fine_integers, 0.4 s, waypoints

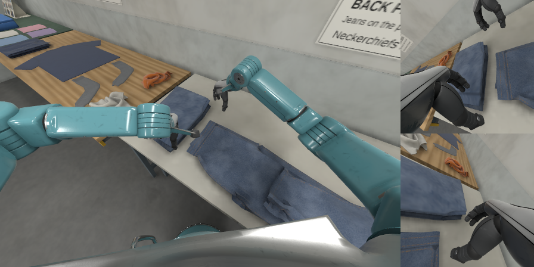R 611 -168 978, -1 0 -100, 98 19 -1, 66, tips 15 7 124, 21 88 125, 4 88 126. L 444 39 978, -1 0 -100, -100 2 1, 66, tips 15 -7 124, 21 -87 125, 4 -88 125. Base. Head -8 52. Camera 132 -10 1388, 61 -9 -79, -14 -99 0
61085,-16838,97755,-19928,-24222,54,6596,1488,682,12434,2137,8773,12546,370,8784,12553,44391,3932,97761,21891,-22425,-52,6577,1512,-653,12442,2102,-8676,12509,425,-8784,12517,0,0,0,-1390,9077

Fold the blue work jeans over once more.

60734,-16567,94373,-20784,-23265,371,5544,1543,1064,12445,2088,8292,12549,371,8334,12529,46334,-772,94366,24172,-19763,-286,5457,1515,-1127,12450,2099,-8213,12512,425,-8349,12517,-10,-10,1,-1389,9074
